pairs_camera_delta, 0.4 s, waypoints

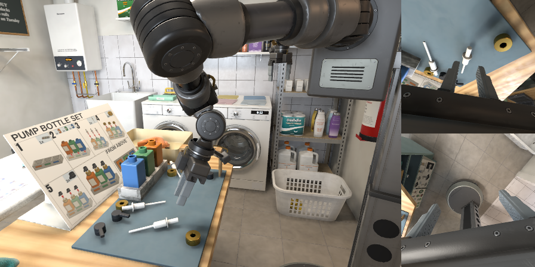R 395 -279 1199, 2 95 32, 86 -18 47, 110. L -53 165 628, -39 90 20, 23 30 -93, 32. Base. Camera 453, -1 -95 -32

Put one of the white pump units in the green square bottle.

R: position x=+0 y=+0 z=+0 | L: position x=-1 y=+27 z=+9 rotation rx=+0.3 ry=-0.1 rz=+0.0 | base forward=+0 left=+0 turn_left=+0.0
